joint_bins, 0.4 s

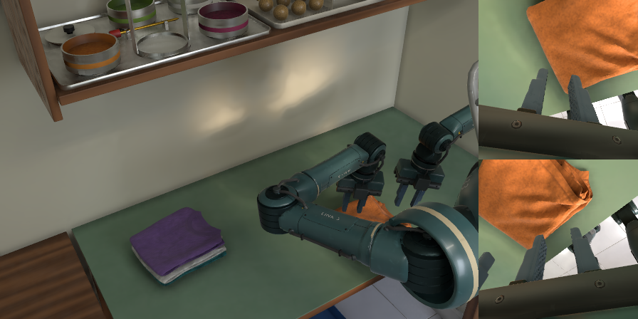R joints 99 38 -109 125 -97 65 -58, 367 -80 134, 10 17 -98, -55 -81 -20, 32. L joints 81 25 -87 108 -107 91 46, 428 51 134, 15 2 -99, -58 -81 -10, 28. Torso joints 406. Base. Camera -351 802 1075, 71 -38 -59, -50 -86 -4

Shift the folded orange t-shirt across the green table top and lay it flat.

126 140 133 134 127 127 172 82 128 145 129 154 125 116 88 80 128 128 128 128
